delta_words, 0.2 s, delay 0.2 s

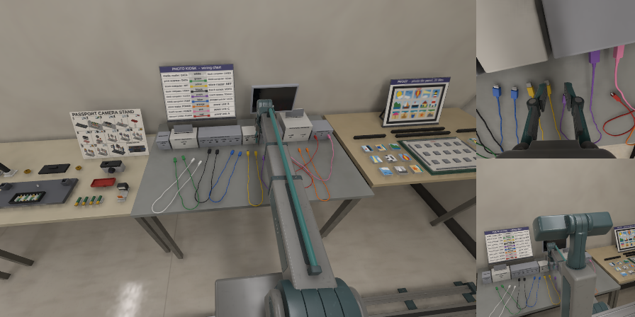R 133 727 828, 1 100 3, 100 0 -7, 31. Base. Camera 1659, 0 73 68, 100 0 0

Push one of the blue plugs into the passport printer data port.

R left 105 down 4 near 38 cw 12 B500500500
